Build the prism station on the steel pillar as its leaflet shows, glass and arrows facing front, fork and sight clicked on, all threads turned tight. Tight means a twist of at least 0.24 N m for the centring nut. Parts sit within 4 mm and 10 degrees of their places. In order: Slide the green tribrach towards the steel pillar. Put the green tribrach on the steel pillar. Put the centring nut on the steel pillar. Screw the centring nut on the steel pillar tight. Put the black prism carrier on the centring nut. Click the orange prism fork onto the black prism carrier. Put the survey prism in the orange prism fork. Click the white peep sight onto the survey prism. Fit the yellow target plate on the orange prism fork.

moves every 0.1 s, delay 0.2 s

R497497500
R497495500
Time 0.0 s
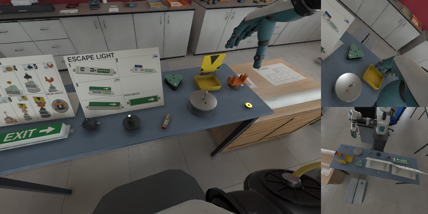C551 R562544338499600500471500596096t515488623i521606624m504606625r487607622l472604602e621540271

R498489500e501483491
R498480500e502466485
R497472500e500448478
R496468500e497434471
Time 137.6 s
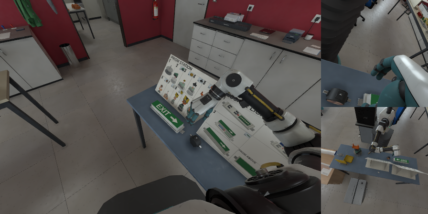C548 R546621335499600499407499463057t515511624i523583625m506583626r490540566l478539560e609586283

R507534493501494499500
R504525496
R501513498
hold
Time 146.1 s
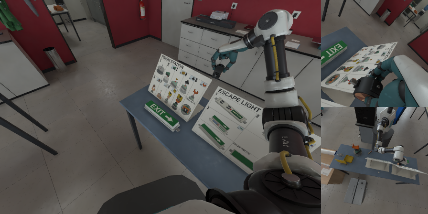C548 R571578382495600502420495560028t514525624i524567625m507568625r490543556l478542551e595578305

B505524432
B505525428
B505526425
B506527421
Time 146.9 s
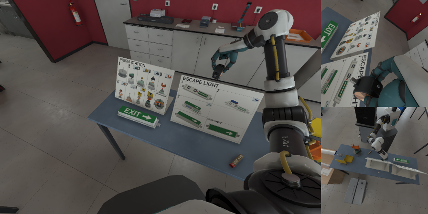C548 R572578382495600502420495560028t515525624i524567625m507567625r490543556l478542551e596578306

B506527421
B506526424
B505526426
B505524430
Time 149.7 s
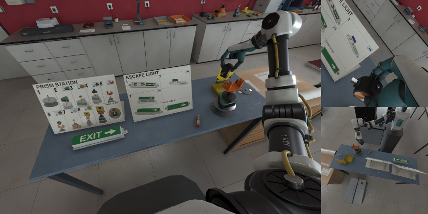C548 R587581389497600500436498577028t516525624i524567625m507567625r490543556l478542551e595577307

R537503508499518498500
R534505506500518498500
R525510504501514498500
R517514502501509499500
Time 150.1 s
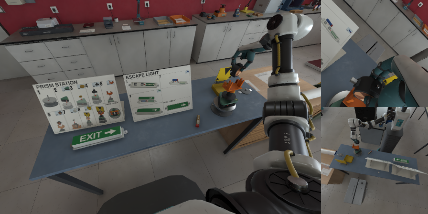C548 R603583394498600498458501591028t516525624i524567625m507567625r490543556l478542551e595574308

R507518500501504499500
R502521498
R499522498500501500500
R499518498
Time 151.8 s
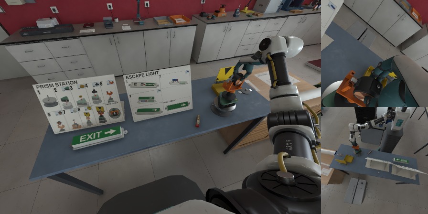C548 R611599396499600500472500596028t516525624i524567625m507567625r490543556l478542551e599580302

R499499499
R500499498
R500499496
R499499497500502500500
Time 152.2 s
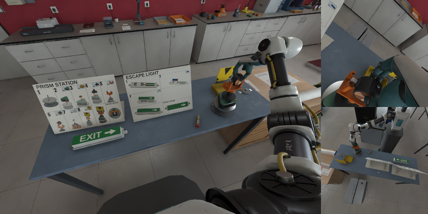C548 R610600396499600500472500596028t516525624i524567625m507567625r490543556l478542551e599580301

R499498500501503500500
R499498499501499501500
R499498496500495500500
R499499497500497500500
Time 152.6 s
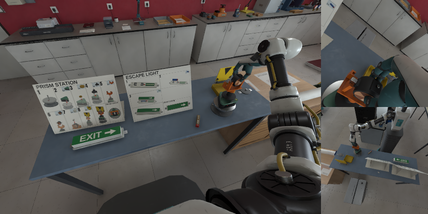C548 R611600396499600500474500597028t516525624i524567625m507567625r490543556l478542551e599580301

R499499499500501500500
R499499499
hold
hold
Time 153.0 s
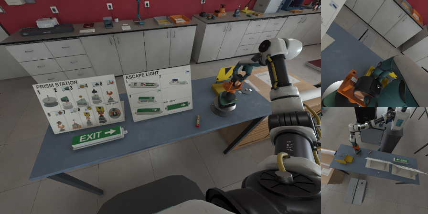C548 R611601396499600500471500596028t516525624i524568625m507567625r490543556l478542551e599580301

R499500498
R499503498
R498505498500499500500
R498504498
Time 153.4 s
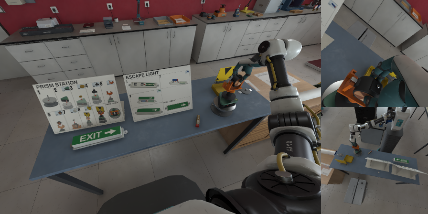C548 R611602396499600500472500596028t516525624i524568625m507567625r490543556l478542551e599580301

R499502498t504538484i497479493
hold
hold
R499499498t501520494i499489497m499490497
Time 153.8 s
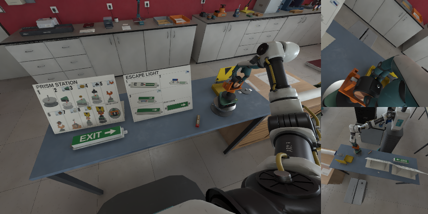C548 R611604396499600500471500596028t516525624i524568625m507567625r490543556l478542551e600581300

Rt501500500i500499500m500499500
Rt500498500i500502500m500502500
Rt500497500i500504500m500504500
Rt500491500i500510500m500510500r500499502l500499501
Rt499489500i499512500m500512500r500498505l501498505
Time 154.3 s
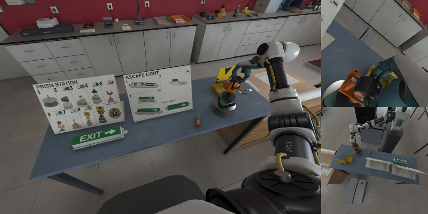C548 R611604396499600500471500596032t516522624i524570626m507569625r490543556l478542551e600581300

R499498499t499493500i499507500m500507500r500499504l501499504
Rt499499500r500498506l501498504
Ri500499500l501499504
Rr500499504
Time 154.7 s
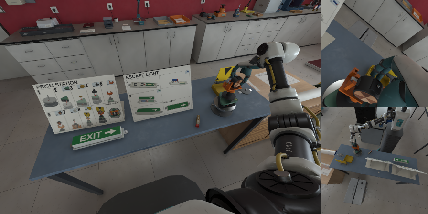C548 R611604396499600500471500596053t515513624i524580626m507580625r490542560l478540555e600581300

R499491498t500497500i500503500m500503500l500501503
R499479498r500500502l500500501
R499469498l500500501
R498467498
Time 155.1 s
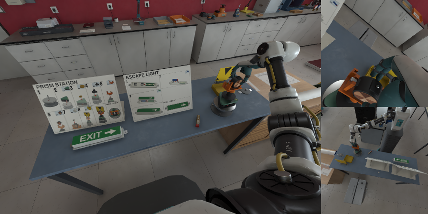C548 R611602396499600500471500596054t515512624i524581626m507582625r490540565l479539559e599581300

R498474498
R499486498
hold
hold
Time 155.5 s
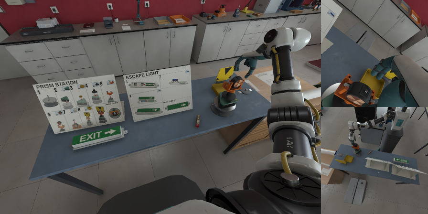C548 R611591396499600500471500596057t515511624i524583626m507583625r490540566l479539559e598577304

R499498499
hold
R498494498500501499500t500512500i500488500m499488500
R498488498501504499500
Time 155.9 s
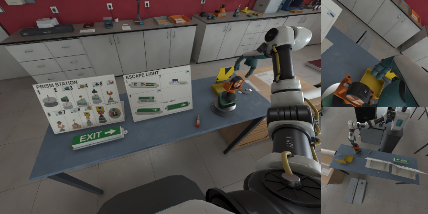C548 R611591396499600500471500596057t515511624i524583626m507583625r490540566l479539559e598577304

R498484497501509499500t500504500i500499500m500498500
R498485496501513499500t501517497i499493499m500493498r500500498l500500499
R498488495500516498500t500503499i500495499m500497499r500500499l501500500
R498491493500517498500t501514497i499488498m500490498r500500498l500501498
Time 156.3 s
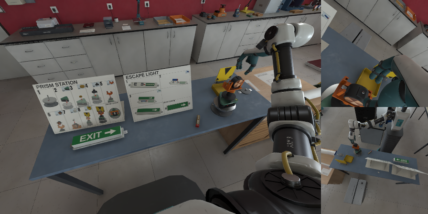C548 R610587395500600501479499598040t515520624i524575626m506575625r490540566l479539559e598577304

R499493492500518499500t499494501i500501500m500501501r500500501l500500501
R501495491500518499500l500500501
R502495490500518498500i501505501
R503495489500518498500t500497501
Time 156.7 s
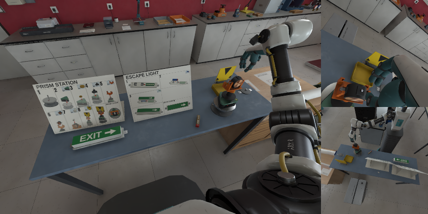C548 R610585393502600500503500600025t515528623i523568625m506568625r490540565l478539559e600578302

R505495488500517498500
R507495487500517498500
R508494487499516498500
R507495489499512498500
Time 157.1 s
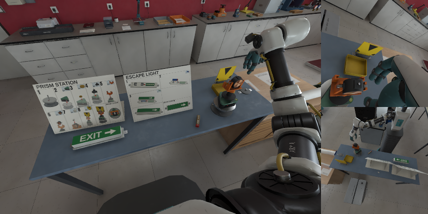C548 R612583389504600500527499596033t515523624i524571625m506571625r490540566l479539560e601579299

R505496492499508499500
hold
hold
R499498499
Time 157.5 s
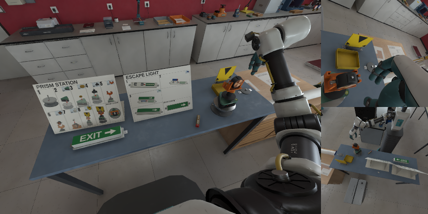C548 R615582386506600498542499591033t515523625i524571625m506571625r490540566l479539560e603579298

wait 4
R499499500
hold
hold
hold
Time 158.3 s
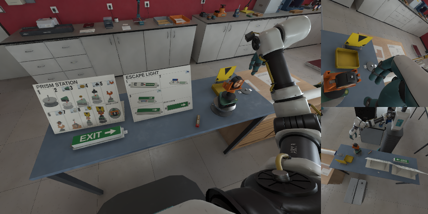C548 R616582386506600498542500591033t515523625i524571625m506571625r490540566l479539560e602579298

hold
B500502499
B499507498
B498512497
B498517495
B497521494
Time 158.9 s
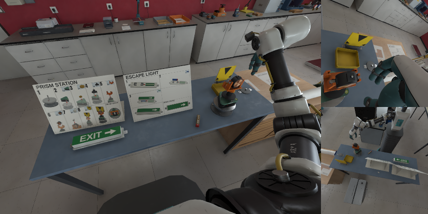C548 R615583386506600498542500591033t515523625i524571625m506571625r490540566l479539560e601580297

B496526493
B496530491
R499498498 B496534490
B495539489
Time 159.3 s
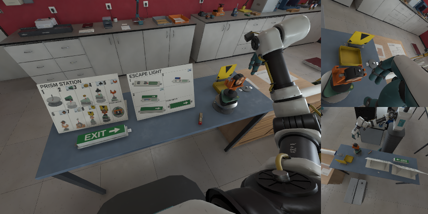C548 R615583386506600498542500591033t515523625i524571625m506571625r490540566l479539560e601580298

B494542488
B494546487
B494550485
B494553485
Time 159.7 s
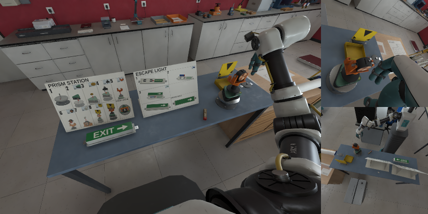C548 R615583386506600498542500591033t515523625i524571625m506571625r490540566l479539560e602580297

B493556484
B493558483
B492561482
B492563482
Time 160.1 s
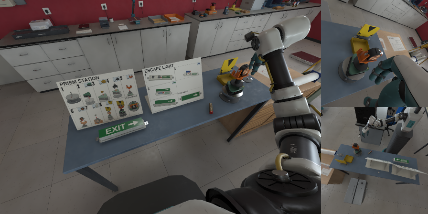C548 R615582386506600498542500591033t515523625i524571625m506571625r490540566l479539560e602580298

B492566481
B492567481
B492568481
B492569480
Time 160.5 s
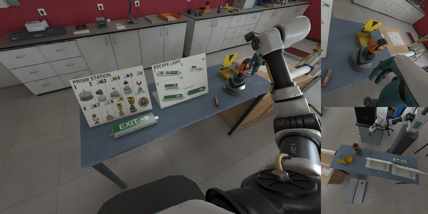C548 R615583386506600498542500591033t515523625i524571625m506571625r490540566l479539560e602580298

B491569480
B491570480
B492568480
B492568480
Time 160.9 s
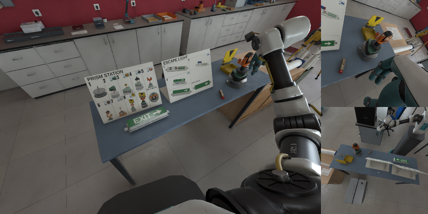C548 R615583386506600498542500591033t515523625i524571625m506571625r490540566l479539560e602580298

B491569480
B491567481
B492564482
B492564482
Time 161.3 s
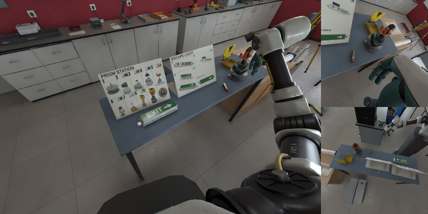C548 R615583386506600498542500591033t515523625i524571625m506571625r490540566l479539560e602579298

B493561482
B493559483
B493556484
B493553485
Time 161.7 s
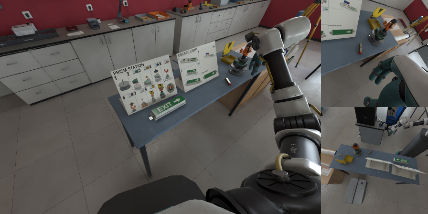C548 R616582386506600498542500591033t515523625i524571625m506571625r490540566l479539560e603580298

B494548486
B494545487
B495542488
B495539489
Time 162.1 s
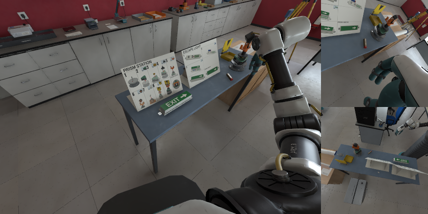C548 R616582386506600498542499591033t515523625i524571625m506571625r490540566l479539560e603579298

B495534490
B496530491
B497525493
B497520494
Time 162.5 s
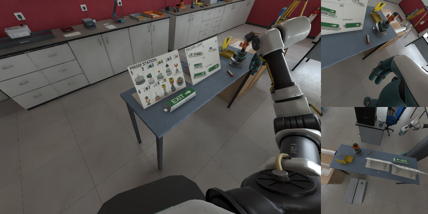C548 R616582386506600498542500591033t515523625i524571625m506571625r490540566l479539560e603579298

B498516495
B499511497
B499506498
hold
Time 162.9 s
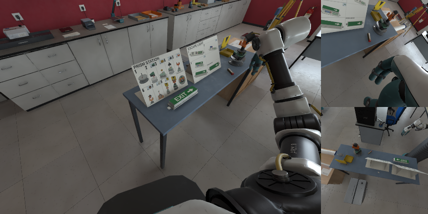C548 R616582386506600498542500591033t515523625i524571625m506571625r490540566l479539560e603579298

B502502499
B505505499
B508508498
B510510496
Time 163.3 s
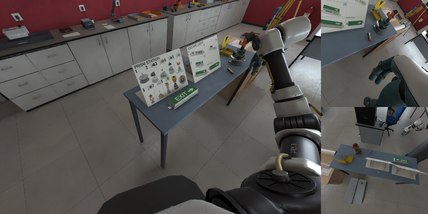C548 R616583386506600498542500591033t515523625i524571625m506571625r490540566l479539560e602579298

B513513495
B516516494
B519518493
B521520492
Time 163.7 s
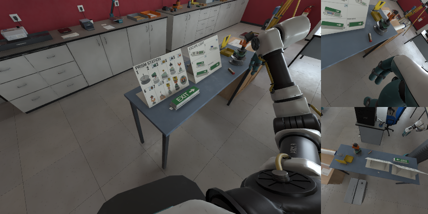C548 R615582386506600498542499591033t515523625i524571625m506571625r490540566l479539560e602580298

B523523491
B526526490
B529528489
B531530489
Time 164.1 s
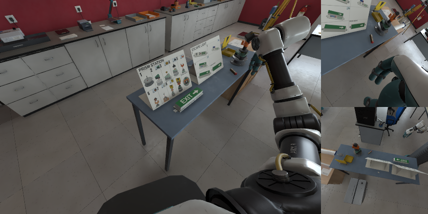C548 R615583386506600498542500591033t515523625i524571625m506571625r490540566l479539560e602580298

B534533488
B536535486
B538536485
B540538485
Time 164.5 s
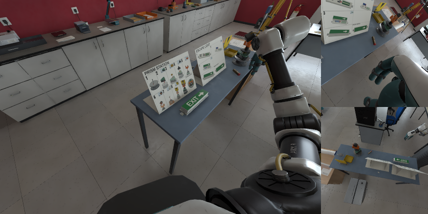C548 R615582386506600498542500591033t515523625i524571625m506571625r490540566l479539560e602580298

B541540485
B543542484
B545543483
B546544483
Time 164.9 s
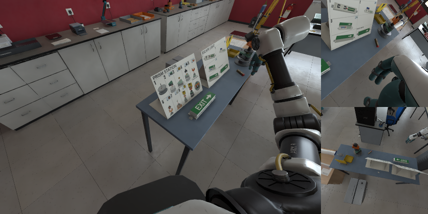C548 R615582386506600498542500591033t515523625i524571625m506571625r490540566l479539560e602580298

B548546482
B548547482
B551549481
B552549481
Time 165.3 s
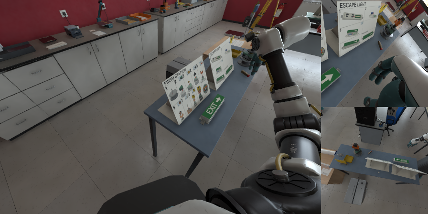C548 R615582386506600498542500591033t515523625i524571625m506571625r490540566l479539560e603580298

B552550481
B552550481
B554551480
B554551480
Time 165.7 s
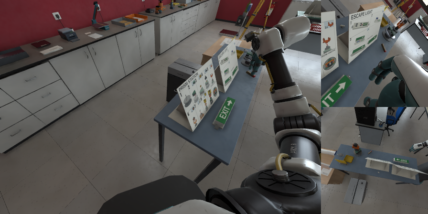C548 R615582386506600498542500591033t515523625i524571625m506571625r490540566l479539560e603580298

B554552480
B554552479
B555552479
B553551480
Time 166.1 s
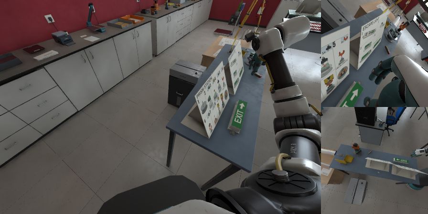C548 R616583386506600498542500591033t515523625i524571625m506571625r490540566l479539560e602580298

B554552480
B553551481
B552550481
B551549481
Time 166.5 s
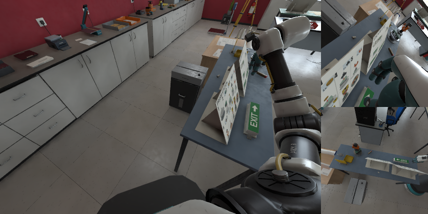C548 R616583386506600498542500591033t515523625i524571625m506571625r490540566l479539560e602580298

B551548481
B549547481
B548546482
B547545483
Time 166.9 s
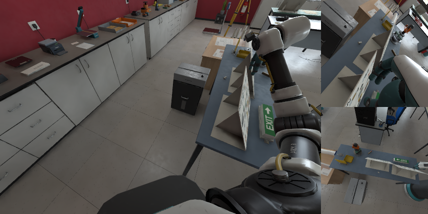C548 R616582386506600498542500591033t515523625i524571625m506571625r490540566l479539560e603580298

B546544483
B543542484
B541540484
B540538485
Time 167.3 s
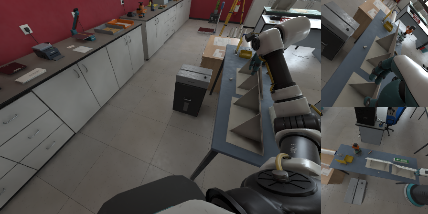C548 R616582386506600498542500591033t515523625i524571625m506571625r490540566l479539560e603579298

B539537485
B536535486
B534533487
B532531489
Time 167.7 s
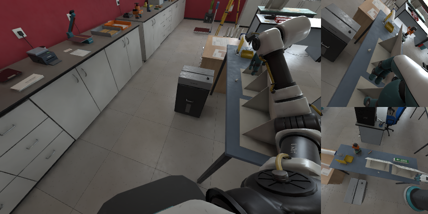C548 R616583386506600498542500591033t515523625i524571625m506571625r490540566l479539560e603579298

B529529489
B526526490
B524523491
B522521492
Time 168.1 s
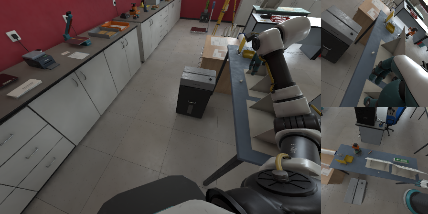C548 R616583386506600498542500591033t515523625i524571625m506571625r490540566l479539560e603579297

B520519493
B517517493
B514514494
B511511496
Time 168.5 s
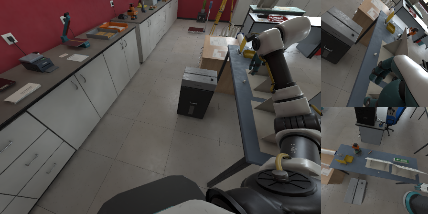C548 R616583386506600498542500591033t515523625i524571625m506571625r490540566l479539560e603579298

B508508497
B505505498
hold
B502500499
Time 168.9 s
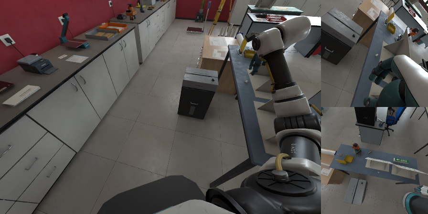C548 R616582386506600498542500591033t515523625i524571625m506571625r490540566l479539560e603579297

B504500499
B507499498
B510498497
B513498496
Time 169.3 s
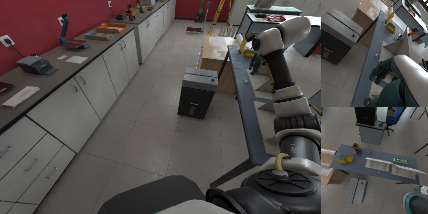C548 R616583386506600498542500591033t515523625i524571625m506571625r490540566l479539560e602579298

B516498496
B519497495
B523497493
B526496492
